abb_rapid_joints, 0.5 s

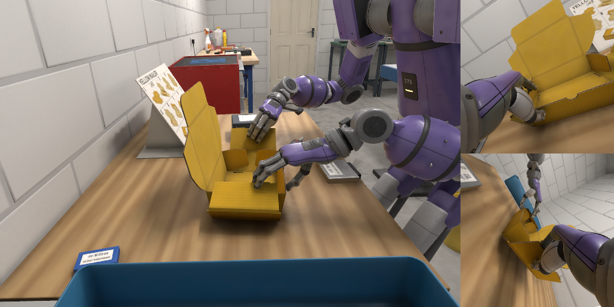R joints 5 32 0 124 71 -43 -74, 414 -155 879, 61 17 -77, 27 87 41, 0, tips 14 37 124, 21 49 125, 4 50 123, -12 48 122. L joints 12 23 -15 131 7 -56 24, 434 124 871, 32 -18 -93, -93 12 -34, 62, tips 17 -31 124, 21 -104 125, 7 -111 125, -13 -110 121. Torso joints 456. Base. Camera 650 695 1210, -16 -90 -39, -98 19 -4
T_ROB_R: MoveAbsJ [4.8,32.5,0.1,124.3,70.8,-42.9,-73.7], vmax, fine, tool0;
T_ROB_R: g_MoveTo 0.0;
T_ROB_R: Set_thumb [14.0,36.9,124.1];
T_ROB_R: Set_index [20.9,49.4,125.0];
T_ROB_R: Set_middle [3.7,49.8,123.4];
T_ROB_R: Set_ring [-12.2,48.5,122.4];
T_ROB_L: MoveAbsJ [12.0,23.3,-15.2,130.8,6.5,-55.9,24.3], vmax, fine, tool0;
T_ROB_L: g_MoveTo 61.9;
T_ROB_L: Set_thumb [16.9,-30.6,124.0];
T_ROB_L: Set_index [20.8,-104.1,124.8];
T_ROB_L: Set_middle [6.7,-110.8,124.6];
T_ROB_L: Set_ring [-13.1,-109.6,121.2];
Set_torso [456.0];
Set_base [0.0,0.0,0.0];

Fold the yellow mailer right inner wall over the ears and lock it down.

T_ROB_R: MoveAbsJ [24.5,27.4,-15.8,133.0,35.3,-71.7,-46.9], vmax, fine, tool0;
T_ROB_R: Set_thumb [9.4,60.0,114.1];
T_ROB_R: Set_index [19.0,33.6,117.1];
T_ROB_R: Set_middle [4.7,47.7,122.4];
T_ROB_R: Set_ring [-11.2,43.8,119.4];
T_ROB_L: MoveAbsJ [13.0,23.5,-15.4,129.5,8.2,-57.2,24.4], vmax, fine, tool0;
T_ROB_L: g_MoveTo 60.2;
T_ROB_L: Set_thumb [17.2,-31.7,123.6];
T_ROB_L: Set_index [20.9,-106.3,123.8];
T_ROB_L: Set_middle [4.9,-108.3,125.2];
T_ROB_L: Set_ring [-12.2,-102.3,123.5];
